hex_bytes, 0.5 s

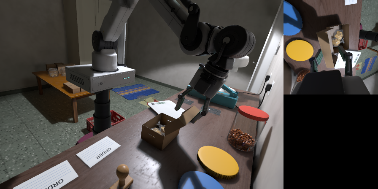R 176 231 436, -24 95 20, -73 -31 61, 55. Camera 376, 4 38 93, 100 -10 0

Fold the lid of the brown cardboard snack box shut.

7FABB5972A27809807900
